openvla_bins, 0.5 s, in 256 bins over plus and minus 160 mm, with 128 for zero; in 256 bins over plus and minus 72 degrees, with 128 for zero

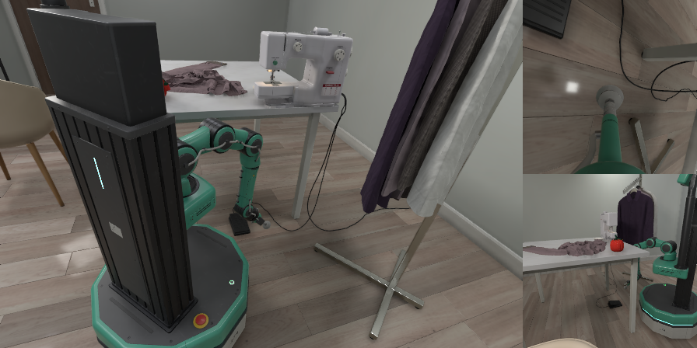R 28 265 1395, 38 42 82, 64 -76 9, 40. Camera 1119, 7 -84 -54

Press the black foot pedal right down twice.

126 150 142 128 128 128 255
